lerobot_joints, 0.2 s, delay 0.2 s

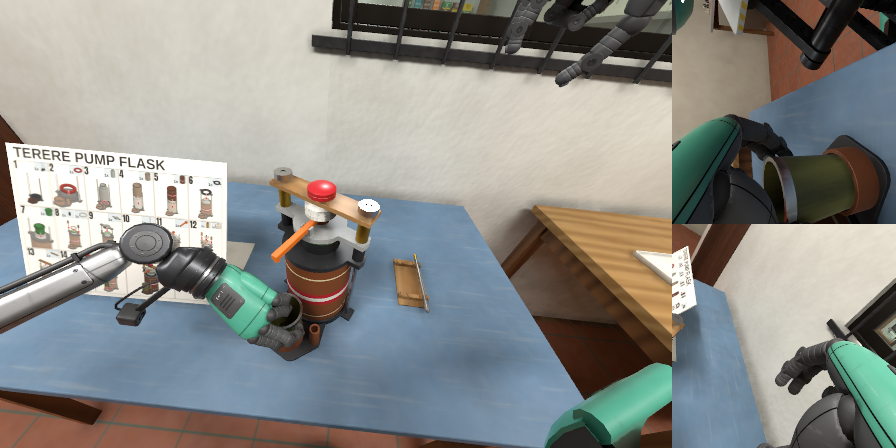R joints 141 88 -76 99 118 -85 -11, 432 -371 468, 28 20 -94, 77 54 35, 55, tips 15 12 124, 24 81 125, 6 82 125, -10 40 66, -21 39 60. L joints 75 43 -72 112 114 -66 -117, 398 -30 87, 25 -61 -75, 93 36 2, 56, tips 15 -10 124, 24 -81 125, 6 -81 125, -10 -43 56, -22 -42 51. Torso joints 159. Base. Head -19 27. Camera 191 -29 468, 71 -29 -64, -31 -95 8
{"right_j1.pos": 141.2, "right_j2.pos": 88.2, "right_j3.pos": -75.6, "right_j4.pos": 99.1, "right_j5.pos": 118.1, "right_j6.pos": -84.8, "right_j7.pos": -10.9, "right_grip.pos": 57, "right_thumb_x.pos": 14.9, "right_thumb_y.pos": 11.8, "right_thumb_z.pos": 124.2, "right_index_x.pos": 23.5, "right_index_y.pos": 81.3, "right_index_z.pos": 125.3, "right_middle_x.pos": 5.9, "right_middle_y.pos": 81.7, "right_middle_z.pos": 124.8, "right_ring_x.pos": -9.8, "right_ring_y.pos": 40.0, "right_ring_z.pos": 66.3, "right_little_x.pos": -21.5, "right_little_y.pos": 38.9, "right_little_z.pos": 59.6, "left_j1.pos": 74.9, "left_j2.pos": 42.9, "left_j3.pos": -71.6, "left_j4.pos": 111.9, "left_j5.pos": 113.9, "left_j6.pos": -65.6, "left_j7.pos": -116.8, "left_grip.pos": 58, "left_thumb_x.pos": 15.4, "left_thumb_y.pos": -10.1, "left_thumb_z.pos": 124.5, "left_index_x.pos": 23.9, "left_index_y.pos": -81.2, "left_index_z.pos": 125.4, "left_middle_x.pos": 6.3, "left_middle_y.pos": -81.1, "left_middle_z.pos": 125.4, "left_ring_x.pos": -9.9, "left_ring_y.pos": -42.7, "left_ring_z.pos": 55.6, "left_little_x.pos": -21.8, "left_little_y.pos": -41.9, "left_little_z.pos": 50.9, "t1.pos": 159.3, "forward.pos": 0.0, "left.pos": 0.0, "turn_left.pos": 0.0, "pan.pos": -18.7, "tilt.pos": 27.2}

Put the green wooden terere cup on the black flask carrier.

{"right_j1.pos": 141.2, "right_j2.pos": 88.2, "right_j3.pos": -75.6, "right_j4.pos": 99.1, "right_j5.pos": 118.1, "right_j6.pos": -84.9, "right_j7.pos": -10.9, "right_grip.pos": 57, "right_thumb_x.pos": 14.8, "right_thumb_y.pos": 11.6, "right_thumb_z.pos": 124.2, "right_index_x.pos": 23.5, "right_index_y.pos": 81.2, "right_index_z.pos": 125.3, "right_middle_x.pos": 5.5, "right_middle_y.pos": 82.2, "right_middle_z.pos": 124.8, "right_ring_x.pos": -9.8, "right_ring_y.pos": 40.4, "right_ring_z.pos": 66.1, "right_little_x.pos": -21.3, "right_little_y.pos": 38.9, "right_little_z.pos": 59.6, "left_j1.pos": 74.9, "left_j2.pos": 42.8, "left_j3.pos": -71.7, "left_j4.pos": 111.8, "left_j5.pos": 113.9, "left_j6.pos": -65.6, "left_j7.pos": -116.8, "left_grip.pos": 60, "left_thumb_x.pos": 15.1, "left_thumb_y.pos": -8.8, "left_thumb_z.pos": 124.5, "left_index_x.pos": 23.8, "left_index_y.pos": -82.4, "left_index_z.pos": 125.4, "left_middle_x.pos": 6.3, "left_middle_y.pos": -82.3, "left_middle_z.pos": 125.4, "left_ring_x.pos": -10.1, "left_ring_y.pos": -42.1, "left_ring_z.pos": 56.2, "left_little_x.pos": -21.5, "left_little_y.pos": -41.9, "left_little_z.pos": 50.9, "t1.pos": 159.3, "forward.pos": 0.0, "left.pos": 0.0, "turn_left.pos": 0.0, "pan.pos": -18.7, "tilt.pos": 27.2}
